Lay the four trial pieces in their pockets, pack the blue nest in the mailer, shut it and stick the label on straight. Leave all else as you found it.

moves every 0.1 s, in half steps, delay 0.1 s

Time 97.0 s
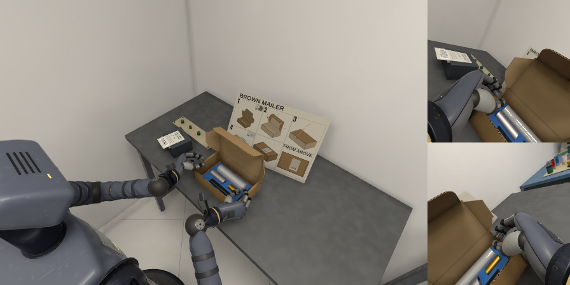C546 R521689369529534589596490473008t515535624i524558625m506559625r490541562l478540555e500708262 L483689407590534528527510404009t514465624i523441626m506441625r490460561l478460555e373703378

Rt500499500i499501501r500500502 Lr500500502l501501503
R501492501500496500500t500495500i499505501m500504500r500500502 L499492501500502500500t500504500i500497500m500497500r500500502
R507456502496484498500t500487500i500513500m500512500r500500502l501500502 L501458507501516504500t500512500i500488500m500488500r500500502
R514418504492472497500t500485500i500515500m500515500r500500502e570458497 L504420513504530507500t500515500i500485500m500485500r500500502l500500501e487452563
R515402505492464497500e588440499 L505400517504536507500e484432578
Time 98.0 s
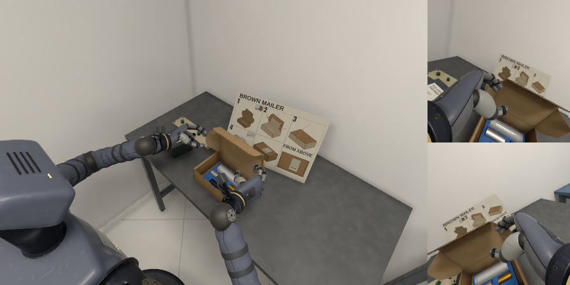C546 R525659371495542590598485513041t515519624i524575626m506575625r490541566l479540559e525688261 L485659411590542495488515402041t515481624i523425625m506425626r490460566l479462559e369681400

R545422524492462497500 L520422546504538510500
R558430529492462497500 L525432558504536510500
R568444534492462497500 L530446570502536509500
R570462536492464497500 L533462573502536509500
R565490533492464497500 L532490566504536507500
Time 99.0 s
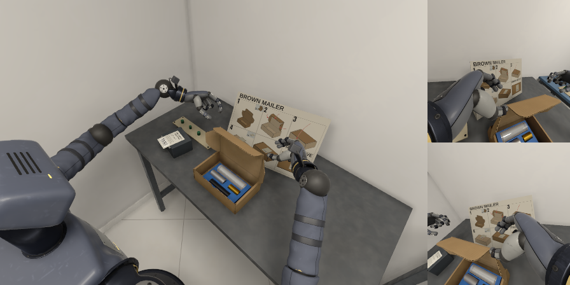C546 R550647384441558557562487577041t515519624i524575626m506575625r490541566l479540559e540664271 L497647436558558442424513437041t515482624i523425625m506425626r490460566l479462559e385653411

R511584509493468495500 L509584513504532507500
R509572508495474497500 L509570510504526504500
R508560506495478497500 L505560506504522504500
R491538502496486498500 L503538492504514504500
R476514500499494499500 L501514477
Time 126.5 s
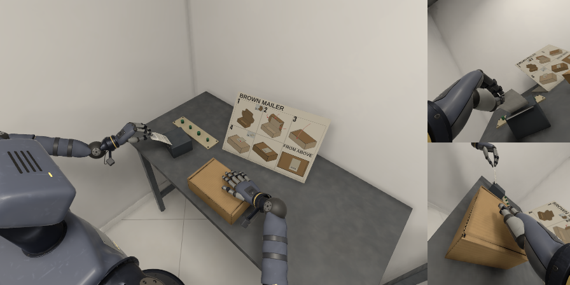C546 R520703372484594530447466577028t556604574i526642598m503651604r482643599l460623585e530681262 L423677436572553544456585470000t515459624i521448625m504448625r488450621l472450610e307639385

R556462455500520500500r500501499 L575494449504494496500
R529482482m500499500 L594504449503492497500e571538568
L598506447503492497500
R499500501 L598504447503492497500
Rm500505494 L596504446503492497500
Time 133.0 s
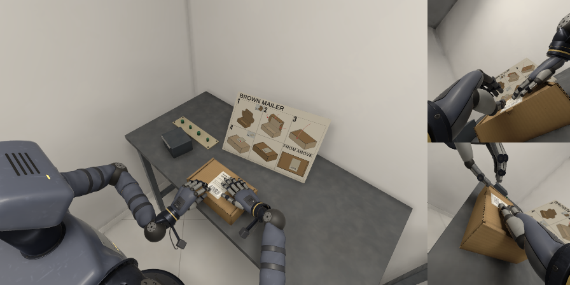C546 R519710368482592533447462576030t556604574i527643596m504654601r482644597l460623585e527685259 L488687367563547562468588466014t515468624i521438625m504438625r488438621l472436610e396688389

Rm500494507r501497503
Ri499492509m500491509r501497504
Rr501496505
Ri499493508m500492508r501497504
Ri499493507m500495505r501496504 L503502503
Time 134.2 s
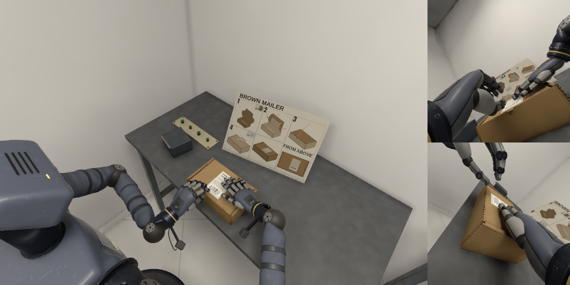C546 R519710368482592534447462576030t556604574i527643597m504654601r482644598l460623585e527685259 L488687367563547562468588466014t515468624i521438625m504438625r488438621l472436610e395689389

R492474488 L477510475493500507500e480536472
R473478470r500500501 L488528484494500505500
R460488455i501503497m500503498r499503497 L498546491496500504500
R456494454i502505495m500505495 L503556497496500504500
R465504464i501505495 L506558500e492510491
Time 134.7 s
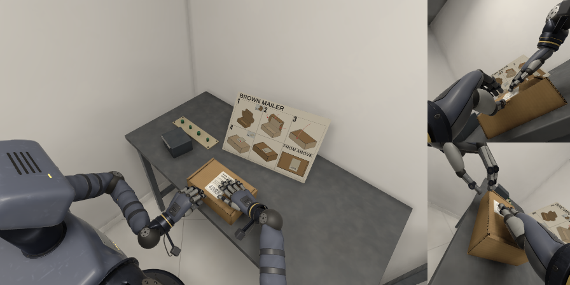C546 R515706362483594530447465577025t556604574i525638602m504650606r483643600l460623585e529682253 L484693362560553560464585461014t515468624i521438625m504438625r488438621l472436610e392696384

R484516482m500500499r500501499 L507558502496500504500e493508493
R496524496m500499500r500501499 L504546502e496508493
R500526500m500499500 L503522500e497504497
R499522499m500503496
R499518499m500502496 L500500500
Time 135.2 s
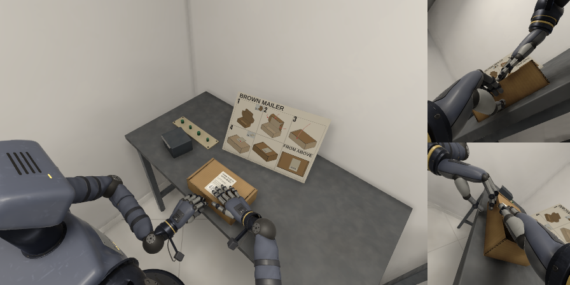C546 R510709357483594531447465577028t556604574i526643597m504651605r482645598l460623585e527682247 L485705362559556558462583459014t515468624i521438625m504438625r488438621l472436610e390698382

R500496500
R500466500i501500500m501500499
R513446491497504497500 L504500507
R535444474499512499500m500501499 L512500513
R556454455500520500500m500500499 L517500519
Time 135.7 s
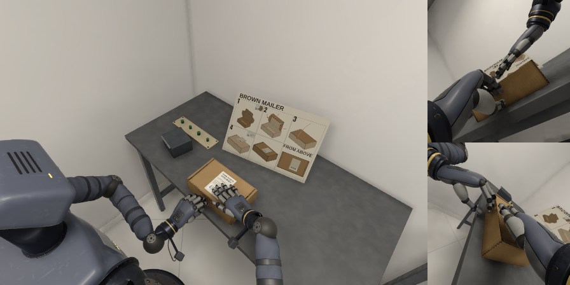C546 R511704356484594531448465578029t556604574i527644597m504651605r482645597l460623585e529679246 L486705363559556558462583459014t515468624i521438625m504438625r488438621l472436610e390698382

R568460444500524500500m500501498e510428427 L520498520
R574464442500526500500m500502497 L520498522t500501501m500499501
R577464442499528501500 L520500522
R568468447499524501500e501400438 L511498512
R553474458499520499500e497418455 L493492495m501498501
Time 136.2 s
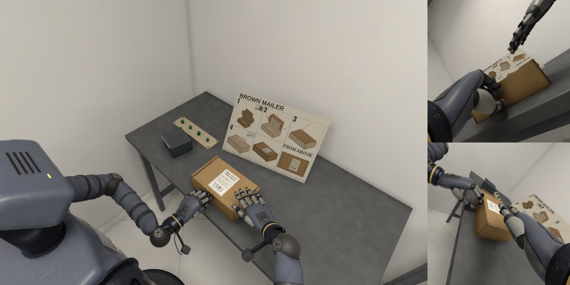C546 R529693342491594534467465588028t556604574i527644597m504650606r482645597l460623585e531660228 L491705368559556558462583459014t515469625i521438625m504439625r488438621l472436610e391696383

R543478467499516499500e486474467 L478488482
R537480469500514500500e479520476 L473486481t500503500i500496500m500496500r500496500l500496500
R525488480e485526486 L462474499t500512500i500488500m500488500r500489500l500488500e476490519
R510496493e495510497 L448460523r500489500e460480536
L441452542m500493500r500492500l500492499e445472544
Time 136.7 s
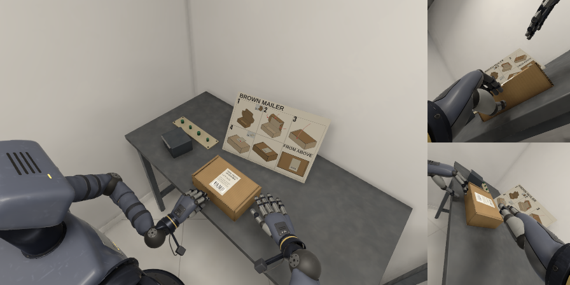C546 R541687333495594535480465591028t556604574i527644597m504650606r482645597l460623585e527654220 L485701366559556558462583459024t515473625i521433625m504433626r488433621l472431610e389696384

R499500501 L438450550e437466546
L438448550i500499500l500499500e432462544
L444450548e436462539
L464470529
L488490511
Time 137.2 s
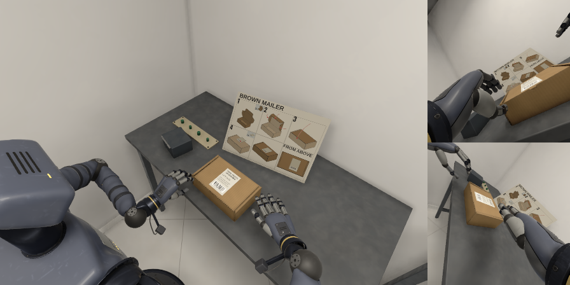C546 R541687333496594535479465591028t556604574i527644597m504650606r482645597l460623585e527654220 L469688379559556558462583459039t514481625i521426625m504426626r488425621l472423609e372687396

hold
hold
hold
hold
L497500500
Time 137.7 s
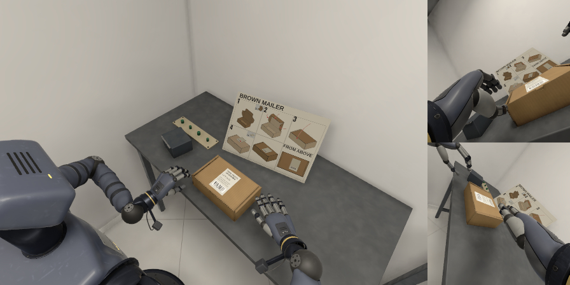C546 R541687333496594535479465591028t556604574i527644597m504650606r482645597l460623585e527654220 L468687380559556558462583459039t514481625i521426625m504426626r488425621l472423609e370686397

hold
hold
hold
hold
hold
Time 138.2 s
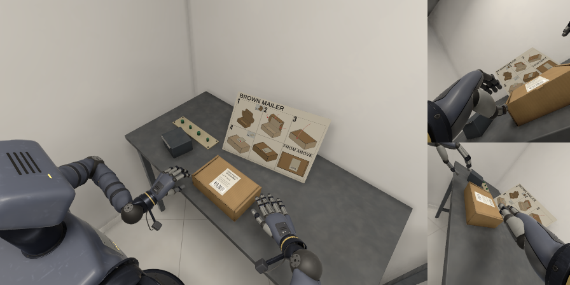C546 R541687333496594535479465591028t556604574i527644597m504650606r482645597l460623585e527654220 L468687380559556558462583459039t514481625i521426625m504426626r488425621l472423609e370686397

hold
hold
hold
hold
hold
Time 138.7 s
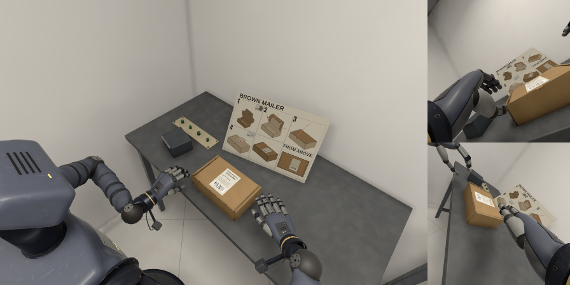C546 R541687333496594535479465591028t556604574i527644597m504650606r482645597l460623585e527654220 L468687380559556558462583459039t514481625i521426625m504426626r488425621l472423609e370686397

hold
hold
hold
hold
hold
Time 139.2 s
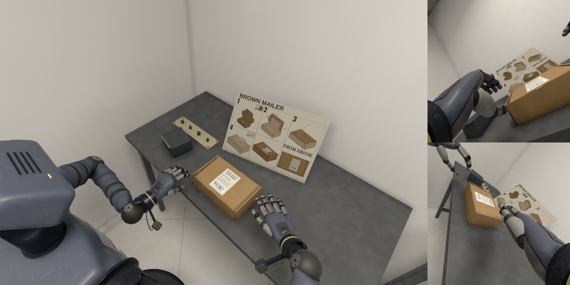C546 R541687333496594535479465591028t556604574i527644597m504650606r482645597l460623585e527654220 L468687380559556558462583459039t514481625i521426625m504426626r488425621l472423609e370686397

hold
hold
hold
hold
hold
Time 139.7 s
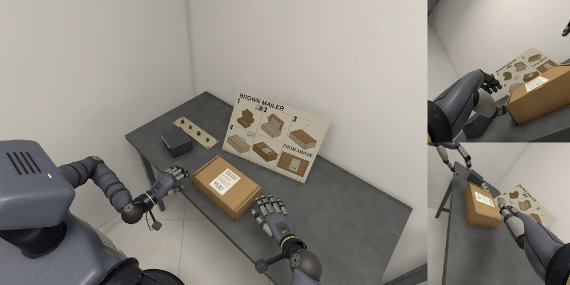C546 R541687333496594535479465591028t556604574i527644597m504650606r482645597l460623585e527654220 L468687380559556558462583459039t514481625i521426625m504426626r488425621l472423609e370686397

hold
hold
hold
hold
hold
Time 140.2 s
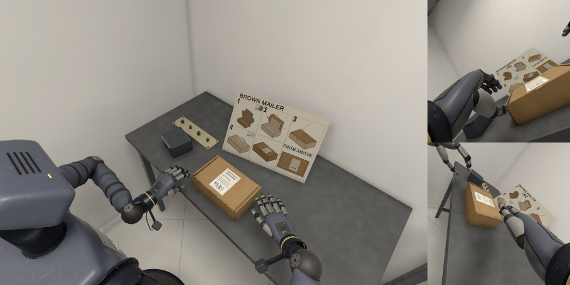C546 R541687333496594535479465591028t556604574i527644597m504650606r482645597l460623585e527654220 L468687380559556558462583459039t514481625i521426625m504426626r488425621l472423609e370686397

hold
hold
hold
hold
hold
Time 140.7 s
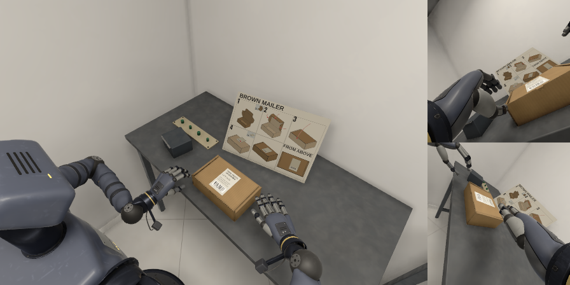C546 R541687333496594535479465591028t556604574i527644597m504650606r482645597l460623585e527654220 L468687380559556558462583459039t514481625i521426625m504426626r488425621l472423609e370686397

hold
hold
hold
hold
hold
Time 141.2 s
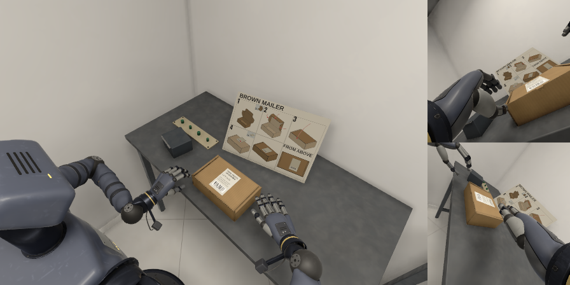C546 R541687333496594535479465591028t556604574i527644597m504650606r482645597l460623585e527654220 L468687380559556558462583459039t514481625i521426625m504426626r488425621l472423609e370686397

done
